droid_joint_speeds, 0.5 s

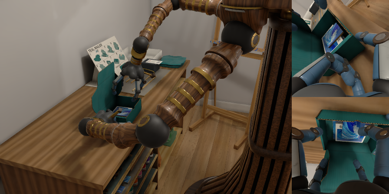R joints 27 96 -114 114 67 -65 42, 649 -30 148, 30 1 -95, 58 79 19, 130, tips 0 -74 179, 75 0 179, 0 76 179, -72 -3 179. L joints 61 58 -107 82 132 -56 -7, 644 128 44, -1 -91 -41, -100 1 1, 154, tips 0 66 181, -28 0 107, -1 -108 176, 16 0 138. Torso joints 344. Base. Camera 46 1281 803, 32 -84 -43, -94 -35 0

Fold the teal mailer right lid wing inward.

[-0.06, 0.04, -0.08, -0.15, 0.21, 0.13, -0.86, 0.33, 0.000, 0.000, 0.000, 0.000, 0.000, 0.000, 0.000, 0.000, 0.000, -0.007, 0.006, 0.000, 0.00, 0.00, 0.00, 0.00, 0.00, 0.00, 0.00, 0.29, 0.000, 0.000, 0.000, 0.000, 0.000, 0.000, 0.000, 0.000, 0.000, 0.000, 0.000, 0.000, 0.000, 0.000, 0.000, 0.000]
